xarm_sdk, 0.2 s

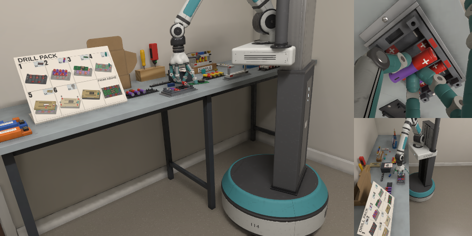R 413 295 876, 0 0 -100, 36 93 0, 13, tips 0 -17 147, 90 -29 145, 8 10 145, -8 10 145, -89 -29 145. Base. Camera -370 1470 1183, 54 -77 -34, -83 -55 -8
arm.set_servo_cartesian([413.3, 295.4, 876.2, 179.9, -0.3, 159.0])
arm.set_gripper_position(68)
arm.move_thumb(0.0, -17.1, 146.7)
arm.move_index(89.5, -28.9, 145.4)
arm.move_middle(8.0, 10.2, 145.0)
arm.move_ring(-7.7, 10.2, 145.2)
arm.move_little(-89.3, -29.0, 145.0)
base.move(0.0, 0.0, 0.0)

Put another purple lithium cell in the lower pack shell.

arm.set_servo_cartesian([414.2, 296.7, 865.2, 179.8, -3.1, 160.3])
arm.set_gripper_position(0)
arm.move_thumb(0.0, -3.6, 139.4)
arm.move_index(89.5, -28.8, 145.5)
arm.move_middle(7.8, 1.3, 140.9)
arm.move_ring(-7.7, 0.2, 140.2)
arm.move_little(-89.9, -28.9, 145.2)
